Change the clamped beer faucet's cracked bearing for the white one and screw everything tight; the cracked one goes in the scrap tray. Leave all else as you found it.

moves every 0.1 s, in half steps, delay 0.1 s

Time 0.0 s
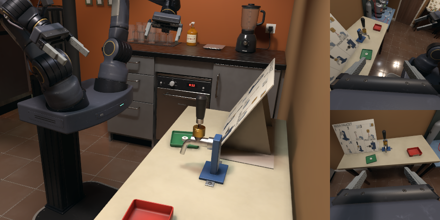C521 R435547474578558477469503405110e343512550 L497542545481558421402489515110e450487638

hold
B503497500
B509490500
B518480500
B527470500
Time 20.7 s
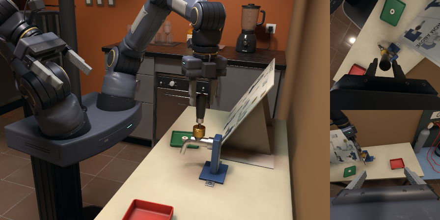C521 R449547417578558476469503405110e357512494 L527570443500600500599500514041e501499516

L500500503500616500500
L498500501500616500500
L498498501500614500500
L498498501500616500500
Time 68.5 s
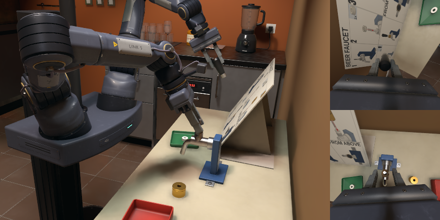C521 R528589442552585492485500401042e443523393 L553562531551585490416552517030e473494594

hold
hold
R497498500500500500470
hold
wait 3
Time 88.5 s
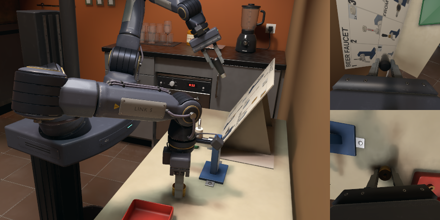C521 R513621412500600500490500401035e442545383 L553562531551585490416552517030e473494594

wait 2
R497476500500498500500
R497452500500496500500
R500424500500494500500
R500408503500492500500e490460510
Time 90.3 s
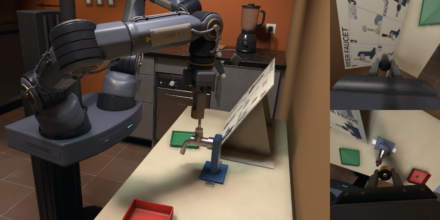C521 R525576439500600500513500401035e456526399 L553562531551585490416552517030e473494594

R508504524
hold
hold
hold
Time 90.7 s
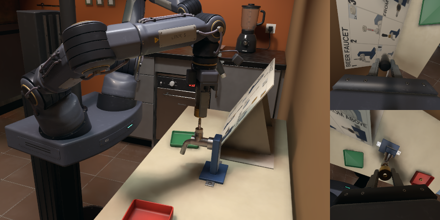C521 R527577443499600500515500401035e461526402 L553562531551585490416552517030e473494594

hold
R498514501
R498532501
R497544500
R498544497
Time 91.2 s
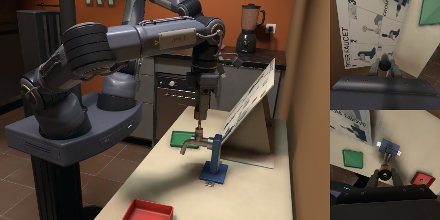C521 R527580443499600500515500401035e461528401 L553562531551585490416552517030e473494594

R497536500
R498530501
R497522500e502516493
R497516500e502516493
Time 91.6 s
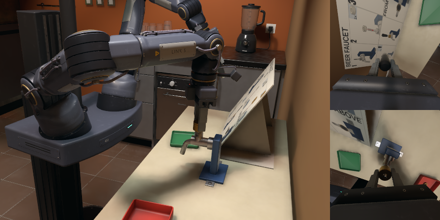C521 R527589443499600500515500401035e462531400 L553562531551585490416552517030e473494594

R498508501
hold
hold
R498504501500544500500
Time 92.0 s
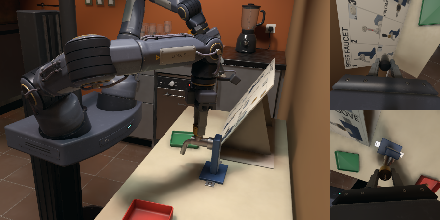C521 R527591443500600500515500401035e462532399 L553562531551585490416552517030e473494594

R498504501499592498500
R498504501499616498500e494478509
R498504501500618500500
R498504501500618500500
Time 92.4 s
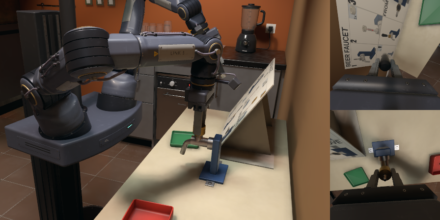C521 R527591443500600500456500410035e461529401 L553562531551585490416552517030e473494594

R498504501500620500500e497476512
R498504501500616500500
R498504501500620500500
R498504501500620500500e496474515
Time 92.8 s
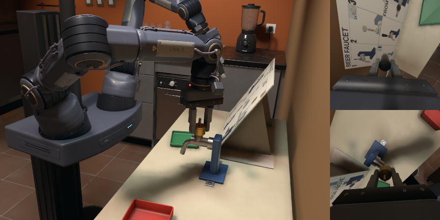C521 R527591443500600500404500473035e460524403 L553562531551585490416552517030e473494594

R498504501500616500500
R498504501500616500500
R498504501500620500500e496478518
R498504501500618500500
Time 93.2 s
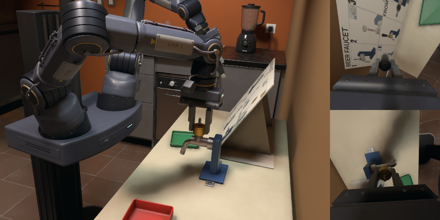C521 R527591443500600500415500553035e459518407 L553562531551585490416552517030e473493594

R498504501500618500500
R498504501500620500500e498476521
R498504501500616500500
R498504501500618500500
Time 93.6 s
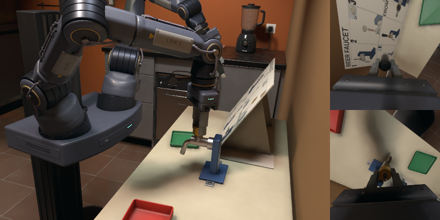C521 R527591443500600500482500598035e458513411 L553562531551585490416552517030e473494594

R498504501500620500500e499480523
R498504501500618500500
R498504501500618500500
R498504501500616500500
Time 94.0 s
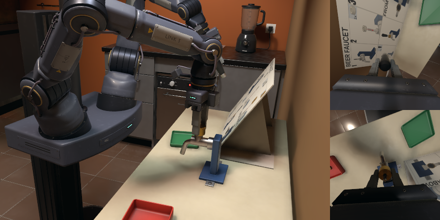C521 R527591443500600500560500580035e458508415 L553562531551585490416552517030e473494594

R498504501500620500500e499484523
R498504501500620500500
R498504501500618500500
R498504501500620500500
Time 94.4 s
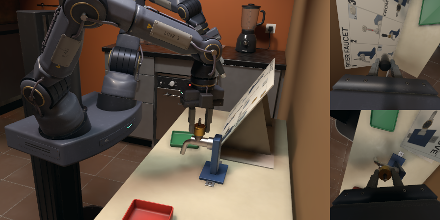C521 R527591443500600500600500509035e457504421 L553562531551585490416552517030e473494594

R498504501500618500500e501486524
R498504501500618500500
R498504501500610500500
R498504501500572500500
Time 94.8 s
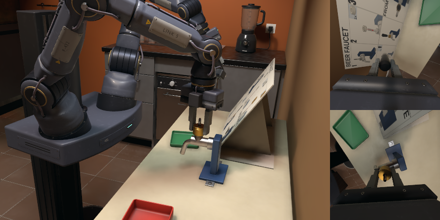C521 R527591443500600500574500433035e457501426 L553562531551585490416552517030e473493594

hold
R498502501500506500500
hold
hold
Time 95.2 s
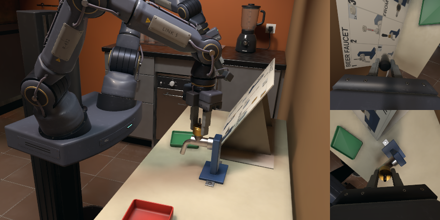C521 R527591443500600500558500418035e457499429 L553562531551585490416552517030e473493594

R498504501500500500511
hold
hold
hold
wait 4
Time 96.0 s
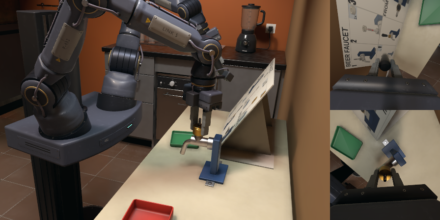C521 R527591443500600500557500418042e458500429 L553562531551585490416552517030e473494594

R497498500500492500500
R497496500500454500500
R497498500500414500500e498514474
R497498500500392500500
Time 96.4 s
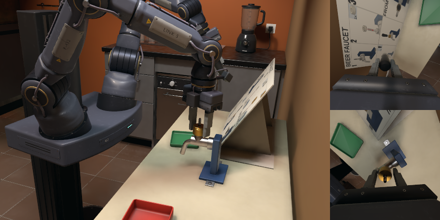C521 R527592443500600500567500426046e458500428 L553562531551585490416552517030e473494594

R497498500500384500500
R497498500502384499500
R497498500502386499500e502518469
R497498500500384500500
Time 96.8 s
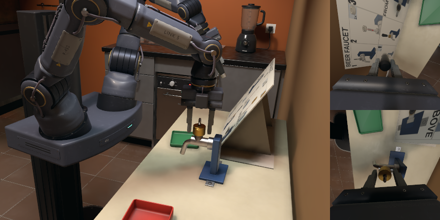C521 R527591443500600500600500496046e457503423 L553562531551585490416552517030e473494594

R497498500500386500500
R498500501500386500500
R497500500500386500500e505524474
R498498501500382500500
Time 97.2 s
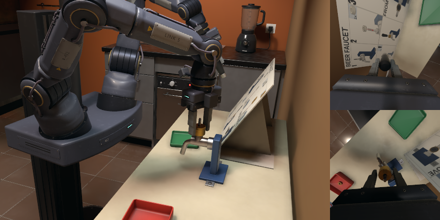C521 R527591443500600500572500570046e458507417 L553562531551585490416552517030e473494594

R499498498500384500500
R498498501500388500500e505526476
R497500500500386500500
R497498500500386500500
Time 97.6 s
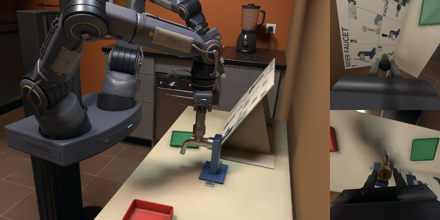C521 R527591443500600500496500600046e458512412 L553562531551585490416552517030e473494594

R497498500500384500500
R498498501500384500500e506528478
R497498500499386498500
R497500500500384500500
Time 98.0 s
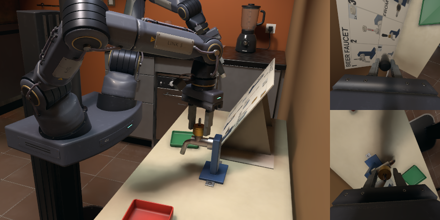C521 R527591443500600500425500566046e459516408 L553562531551585490416552517030e473494594

R497498500500386500500e507528482
R498498501500386500500
R499498498500394500500
R498500501500430500500
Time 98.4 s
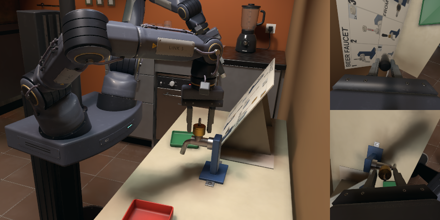C521 R527591443500600500400500490046e460522404 L553562531551585490416552517030e473494594

R498500501500472500500
hold
R497498500500500500480
hold
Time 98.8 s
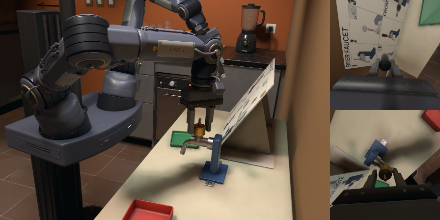C521 R527591443500600500408500460046e460524403 L553562531551585490416552517030e473494594

hold
hold
hold
hold
R498498501502508499500
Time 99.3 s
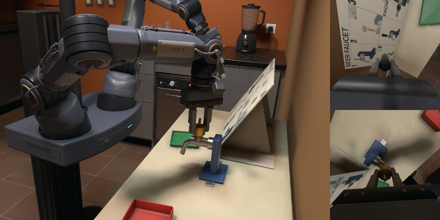C521 R527591443499600500408499460035e460523403 L553562531551585490416552517030e473494594

R498498501500546497500e498496501
R498498501499586498500
R498498501500610500500
R497498500500614500500
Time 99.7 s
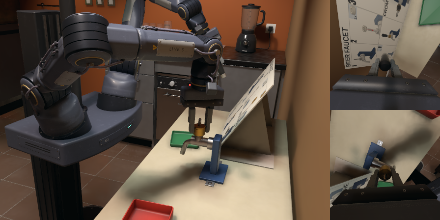C521 R527591443500600500401500490035e460522404 L553562531551585490416552517030e473494594

R497498500500616500500e495478516
R497500500500616500500
R497498500500614500500
R497498500500616500500e497476520
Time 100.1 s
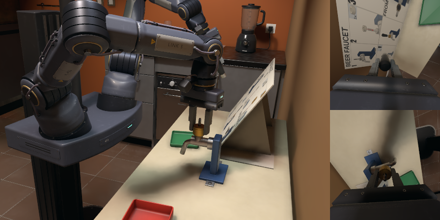C521 R527591443500600500424500565035e459517408 L553562531551585490416552517030e473494594

R497498500500618500500
R497498500500616500500
R496498501500614500500e498478521
R496500501500616500500
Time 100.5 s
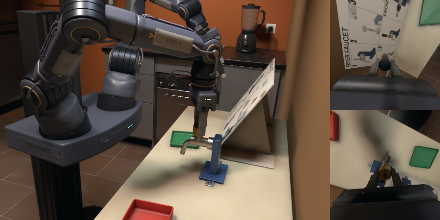C521 R527591443500600500496500600035e458511412 L553562531551585490416552517030e473494594

R497500502500614500500
R497498502500614500500e501482524
R497498502500614500500
R497498502500616500500
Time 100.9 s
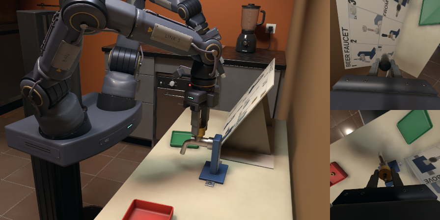C521 R527591443500600500570500571035e457507417 L553562531551585490416552517030e473494594

R497498502500616500500
R497498502500616500500e501486524
R497498502500614500500
R497498502500616500500
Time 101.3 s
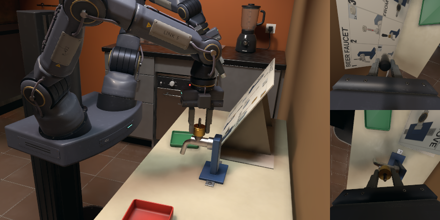C521 R527591443500600500600500497035e457503422 L553562531551585490416552517030e473494594

R498498504500616500500
R500498503500608500511
R500498503502570499500e501496512
R500498503502526499500
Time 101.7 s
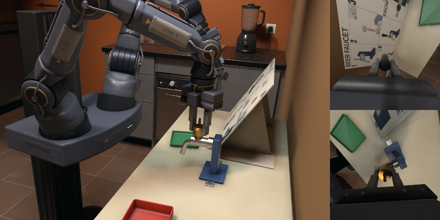C521 R527591443500600500566500425035e457500428 L553562531551585490416552517030e473494594

hold
hold
R497500500
hold
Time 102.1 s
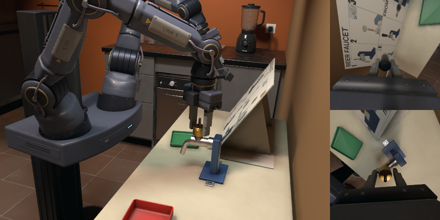C521 R527591443500600500557500418046e457500428 L553562531551585490416552517030e473494594

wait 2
R497498500500454500500
R497498500500410500500
R499500498500388500500
R497500500500386500500e505518469
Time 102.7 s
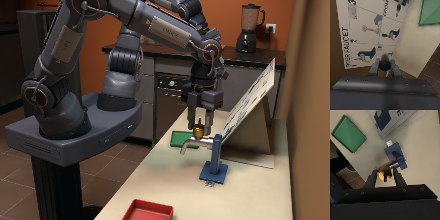C521 R527591443500600500580500439046e457501426 L553562531551585490416552517030e473494594

R497498500500384500500
R497498500500384500500
R497500500500382500500
R498500501500384500500e504522472
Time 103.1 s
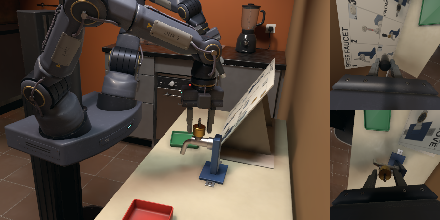C521 R527591443500600500599500516046e457504421 L553562531551585490416552517030e473494594

R497498500500384500500
R497498500500386500500
R497500500500386500500e504524475
R497500500500386500500
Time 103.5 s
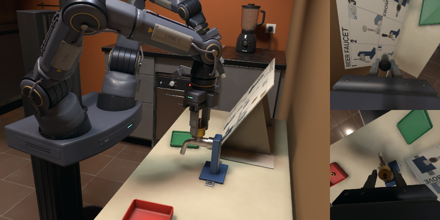C521 R527591443500600500555500584046e458508416 L553562531551585490416552517030e473494594

R499498498500386500500
R498498501500384500500e506526478
R498498501500384500500
R497500500500386500500
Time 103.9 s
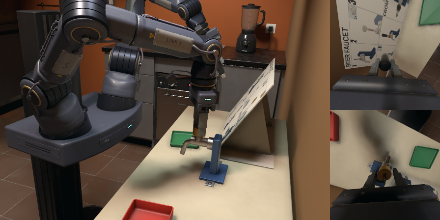C521 R527591443500600500476500597046e458513411 L553562531551585490416552517030e473494594

R497500500500386500500e505526479
R497500500500384500500
R498500501500386500500
R498498501500386500500e507528482
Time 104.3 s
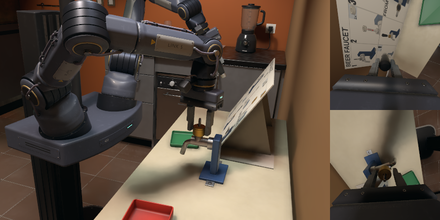C521 R527591443500600500413500549046e459518407 L553562531551585490416552517030e473494594

R498498501500384500500
R499498498500394500500
R497500500500430500500
hold
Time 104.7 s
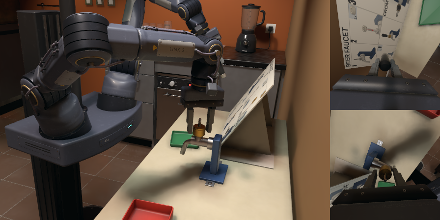C521 R527591443500600500404500472046e460523403 L553562531551585490416552517030e473494594

R497498500
R499498498499500498480
hold
hold
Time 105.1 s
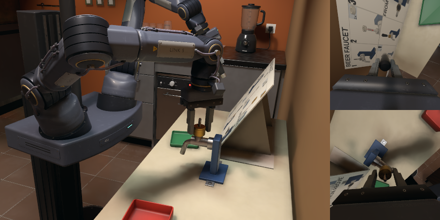C521 R527591443500600500408500460046e460524403 L553562531551585490416552517030e473494594

hold
R498498501
hold
R498498501502508499500
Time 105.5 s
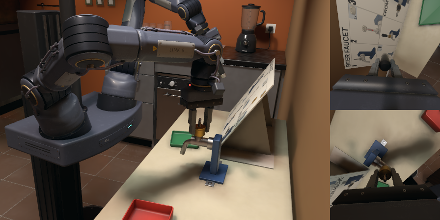C521 R527591443500600499408500460035e460524403 L553562531551585490416552517030e473494594

R498498501502546499500e498498501
R498498501502588499500
R498498501500610500500
R498498501500616500500e496474515
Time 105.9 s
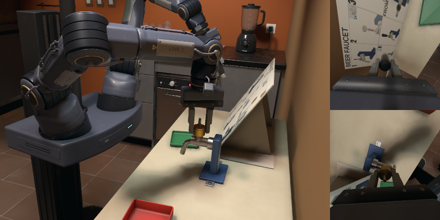C521 R527591443500600500400500499035e460522404 L553562531551585490416552517030e473494594

R498498501500616500500
R498498501500614500500
R498498501500616500500e494476519
R498498501500616500500
